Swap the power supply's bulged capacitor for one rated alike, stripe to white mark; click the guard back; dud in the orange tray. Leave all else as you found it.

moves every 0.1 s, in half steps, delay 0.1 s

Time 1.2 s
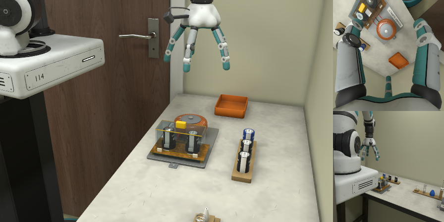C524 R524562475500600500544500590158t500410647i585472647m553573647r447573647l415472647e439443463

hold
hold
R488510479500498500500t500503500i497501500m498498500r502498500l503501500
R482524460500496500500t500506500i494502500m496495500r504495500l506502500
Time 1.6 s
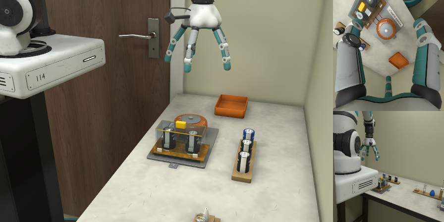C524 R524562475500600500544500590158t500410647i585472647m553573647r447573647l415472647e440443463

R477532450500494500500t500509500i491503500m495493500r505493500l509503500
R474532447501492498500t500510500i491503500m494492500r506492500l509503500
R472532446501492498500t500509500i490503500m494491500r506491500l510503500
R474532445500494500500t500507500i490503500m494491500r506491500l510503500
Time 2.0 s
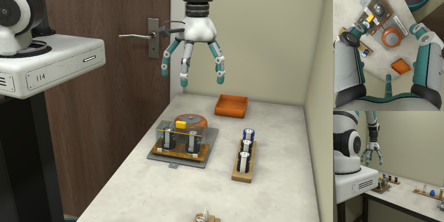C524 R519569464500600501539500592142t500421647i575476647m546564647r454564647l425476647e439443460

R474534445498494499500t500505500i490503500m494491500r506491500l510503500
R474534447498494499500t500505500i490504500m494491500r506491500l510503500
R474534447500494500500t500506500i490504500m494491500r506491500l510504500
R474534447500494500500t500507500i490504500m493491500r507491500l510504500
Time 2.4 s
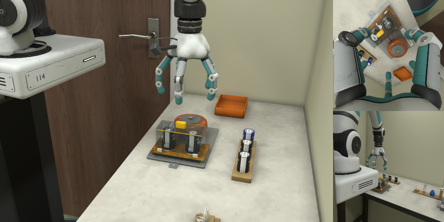C524 R514577452500600500535500594120t500428647i563479647m539554647r461554647l437479647e440443457

R477530450498494499500t500508500i489503500m493491500r507491500l511504500
R481524458498494499500t500509500i489503500m493491500r507491500l511503500
R485514476t500509500i489503500m493491500r507491500l511503500
Rt500509500i489504500m493490500r507490500l511503500
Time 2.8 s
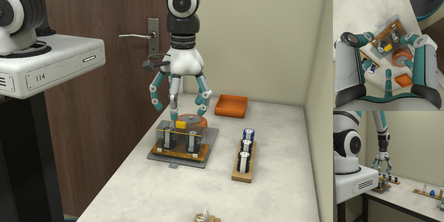C524 R510583442500600500531500595097t500438647i551483647m531543647r469543647l449483647e443444453

R498498499t500508500i489504500m493490500r507490500l511504500
Rt500509500i488504500m493490500r507490500l512504500
Rt500510500i488504500m493490500r507490500l512504500
Rt500511500i494502500m496495500r504495500l506502500
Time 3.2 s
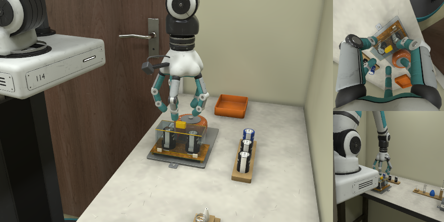C524 R510584442500600500531500595071t500449647i538488647m523532647r477532647l462488647e443444453

Rt500512499i494502499m496495499r504495499l506502499
Rt500512499
Rt500506499i498501499m499498499r501498499l502501499
Rt500506498i488504496m493490496r507490496l512504496
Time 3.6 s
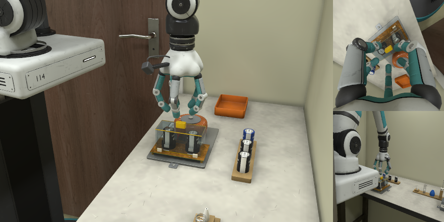C524 R510584442500600500531500595052t500463646i531490646m519526646r481526646l469490646e443444453

Rt500500501i499500500m500499500r500499500l501500500
Rt500503501
Rm503504502r497504502
Rt500506497i493502497m495494497r505494497l507502497
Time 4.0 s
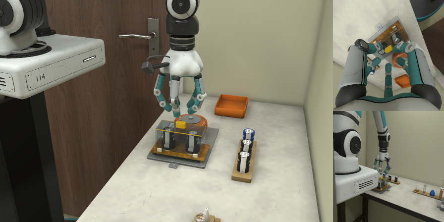C524 R510584442500600500531500595046t500465647i528491645m517523645r483523645l472491645e443444453

Rt500502500i501500501m501501501r500501501l499500501
Rm501502501r499502501
hold
hold
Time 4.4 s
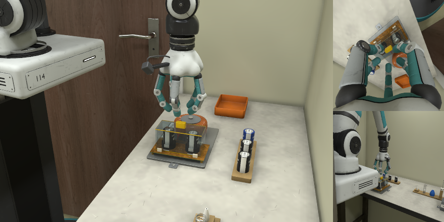C524 R510584442500600500531500595045t500469646i529491646m518524646r482524646l471491646e443444453

hold
hold
R496498499
R494496498
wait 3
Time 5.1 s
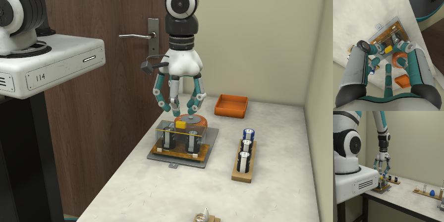C524 R509583442500600500531500595048t500469647i530491647m519526647r481526647l470490647e442444453

R498514499t500504500i496501500m498497500r502497500l504501500
R499528502t500505500i495502500m497496500r503496500l505502500
R499536502t500505500i494502500m497496500r503496500l506502500
R499536502t500505500i494502500m497495500r503495500l506502500
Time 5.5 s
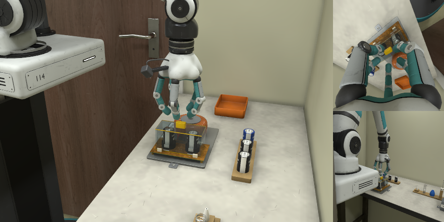C524 R509586442500600500531500595043t500471647i528491647m517524647r483524647l472491647e445445453

R497534501t500505500i494502500m497495500r503495500l506502500
R497528501t500505500i494502500m497495500r503495500l506502500
R498516499t500505500i494502500m496495500r504495500l506502500
R498504499t500505500i494502500m496495500r504495500l501500500
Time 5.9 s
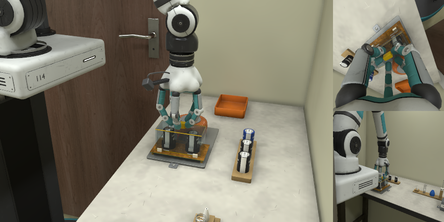C524 R510594443500600500531500595030t500477647i521493647m514519647r486519647l479493647e451448452

Rt500505500i494502499m496495499r504495499l501500499
Rt500505500i499500499m496495500r504495500l500500499
Rt500505500m496495500r504495500
Rt500505500i500500499m497496500r503496500
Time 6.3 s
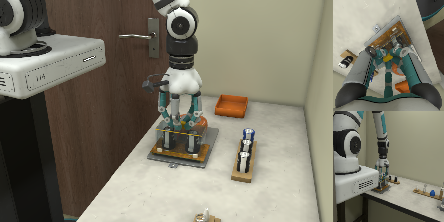C524 R509595443500600500531500595017t500483647i517494648m510513647r490513647l479493647e451449452

Rt500505499m499499499r500499499
Rt500504498i492503497m496494496r504494496l507503497
Rt500508494i485505492m491488491r508488491l515505492
Rt500513491i479507487m487482486r513482486l521507487
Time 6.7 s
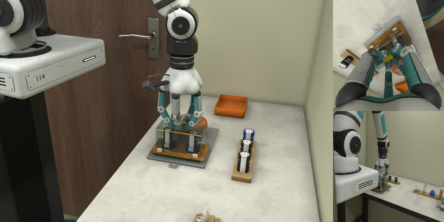C524 R510595443500600500531500595012t500487647i517494647m508512647r492512647l480494647e452449452

Rm488483487r512483487l520506488
Rt500512493m489484488r511484488
hold
hold
Rm490484488
R498494499
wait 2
R498486499
R498476499
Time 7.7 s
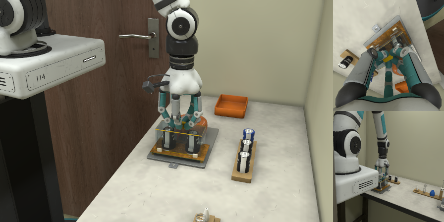C524 R510595443500600500531500595009t500488646i516495646m507510646r493510646l481494646e452449452

R496468499r509484489l519507489
R496460499
R497440497
R494426492
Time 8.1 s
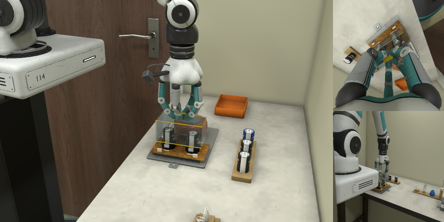C524 R510587443500600500531500595009t500488646i516495646m507510646r493510646l481494646e447446452

R486434466
R479452438
R473474417
R470492408
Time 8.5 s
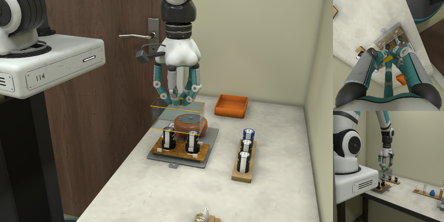C524 R507575434500600500531500595009t500488646i516495646m507510646r493510646l481494646e436442452

R469512409
R473532417m491484489
R481558443
R489578471
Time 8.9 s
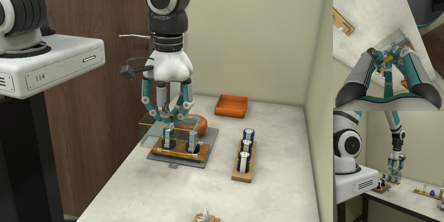C524 R501579415500600501531499595009t500488646i516495646m507510646r493510646l481494646e436442446

R493580489
R496570499
R497548501
R497526501
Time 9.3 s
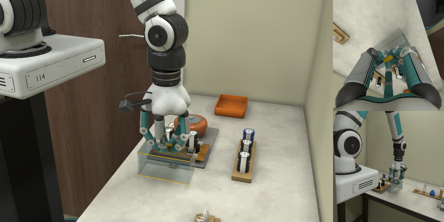C524 R500596413500600500531500595009t500488646i516495646m507510646r493510646l481494646e447448439

R498510499
hold
hold
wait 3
R497498501i480507487m492484489r508484489l520507488
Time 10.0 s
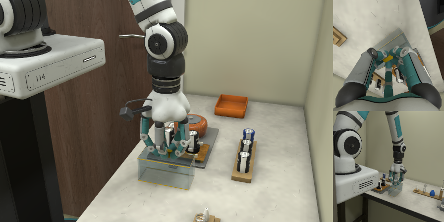C524 R500598413500600500531500595009t500488646i516495646m507510646r493510646l481494646e450450438

hold
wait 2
R498500499t500506497i489504494m496491495r504492495l510504495
R498502499t500501500i499500500m500499500r500499500l501500500
Rt500499500i501500500m500501500r500501500l499500500
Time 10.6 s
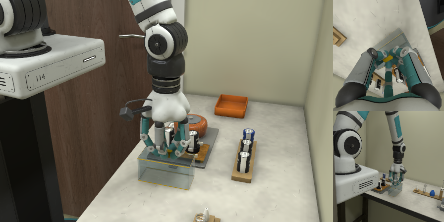C524 R500598413500600500531500595010t500487646i517494646m507510646r493511646l480494646e450450438

Rm500501500
Rt500499499i500500499m501500499r499500499l500500499
Ri501500499m501500499r499500499l499500499
Rt500495499i504499499m504504499r496504499l496499499
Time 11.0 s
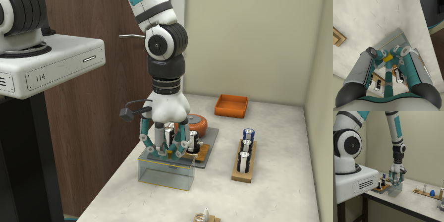C524 R500599413500600500531500595014t500485646i518494647m508512647r492512646l479493647e450450438

Rt500490501i509497500m508509500r492509500l491497500
Rt500487500i511497500m508511500r492511500l489496500
Rt500487501i511496501m508511501r492511501l488496501
Rt500489500i509497500m506509500r494509500l490497500
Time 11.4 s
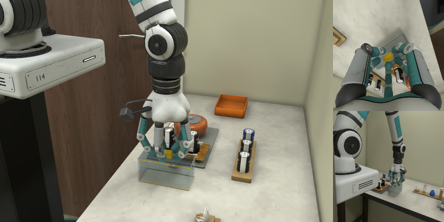C524 R500599413500600500531500595035t500475646i527491646m515520646r485520646l470490646e450450438

R496490499i505498500r496506500l495498500
R496468499m502503500r497503500
R499452510501504498500l501500500
R499452534501514498500l502501500
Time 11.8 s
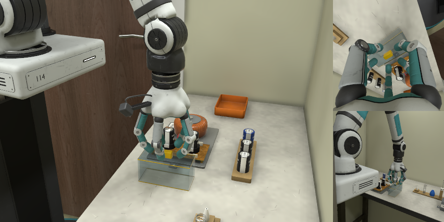C524 R500594413500600500531500595052t500466646i533489646m520527646r480527646l464488646e448449439

R501464559500528500500i499500500l503501500
R501482585502540501500l503501500
R503494598502548501500
R501500602502550501500
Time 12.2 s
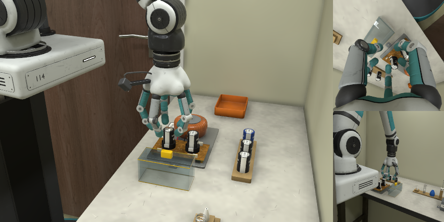C524 R501588425501600500549500587052t500466646i533489646m520527646r480527646l466489646e442445446

R502504589500546500500
R499516559500536500500
R499520529503524499500
R499514508
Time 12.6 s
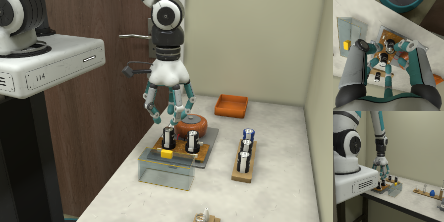C524 R501591444500600499576501565052t500466646i532489646m520527646r480527646l467489646e443444453

hold
hold
R496498499500500500500
hold
R498498499
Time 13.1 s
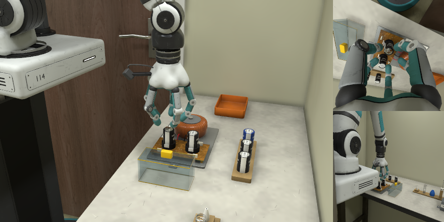C524 R502592445501600500578500563052t500466646i532489646m520527646r480527646l467489646e444445453

hold
hold
R498512499
R498526499t500504500i496502500m498497500r502498500l503501500
R498534499t500507500i493503500m496494500r504495500l507502500
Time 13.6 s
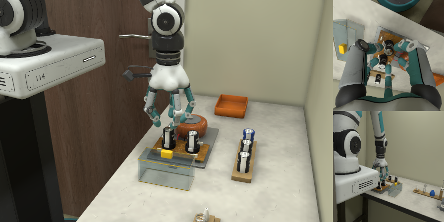C524 R502594445500600500577500563052t500466646i532489646m520527646r480527646l467489646e445445453

R498534499t500510500i490503500m494492500r506492500l510503500
R498534499t500511500i489504500m493491500r507491500l511504500
R496528499t500511500i489503500m493491500r507491500l511504500
R496514499t500502499i497501499m498497499r502498499l503501499
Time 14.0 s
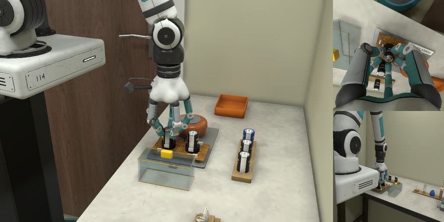C524 R502602445500600500577500563031t500477647i522493647m514519647r486520646l477492647e452449452

R496504499t500506496i490503494m493491494r506492494l510503494
Rt500512492i482506488m488483487r512484488l518506488
Rt500517490i477508485m485479484r515480485l523507485
hold
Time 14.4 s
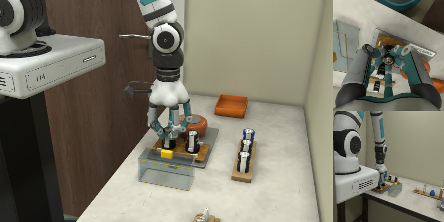C524 R502603445500600500577500563025t500481645i518494645m512516645r488517645l481494645e454450452

Rt500515492r514482487l521507487
R499494497
R499488497
R499474497500502500500
R498448499
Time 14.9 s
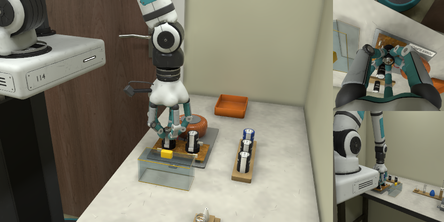C524 R502602445500600500578500563024t500481645i518494645m512516645r488517645l481494645e454450452

R499428502500500500500
R513426519501500503500
R529436539503500505500m485481486l522506487
R547462562502500507500
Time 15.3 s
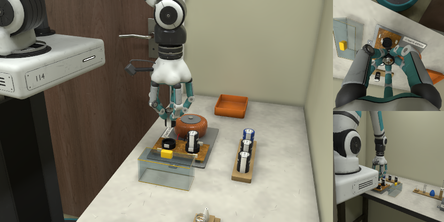C524 R504588448500600500578500562024t500481645i518494645m512516645r488517645l481494645e444444454

R558486579503500509500
R564498587504500512500
R564500585505500510500
R562498584505500510500
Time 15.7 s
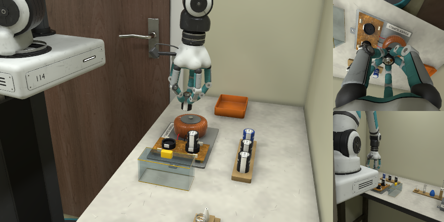C524 R517585465492600502578505563024t500481645i518494645m512516645r488516645l481494645e450447459

R562498586506500508500
R562498586504500508500
R562498584503500509500
R562498584505500510500i480508487m484482485
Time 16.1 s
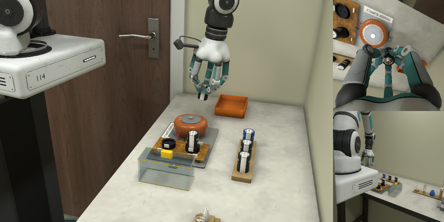C524 R531585484484599504577509563024t500481645i518494645m512516645r488516645l481494645e462456467

R562498586506500508500
R562498586504500508500
R562502584504500508500t500512493i483506490m486484488r513485489l519505489
R560516579506500508500t500510494i486505492m488486490r512487491l516505491
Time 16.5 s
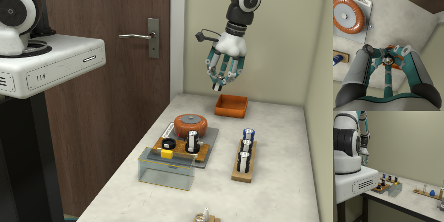C524 R545585503477597507576514563024t500481645i518494645m512516645r487516645l481494645e473468475

R552530570506500508500t500512493i483506490m487484488r513485489l518505489
R531542546t500514492i481507488m485482486r514483487l521506487
R512546521502500501500t500515491i479507487r515482486l522507486
R503528505
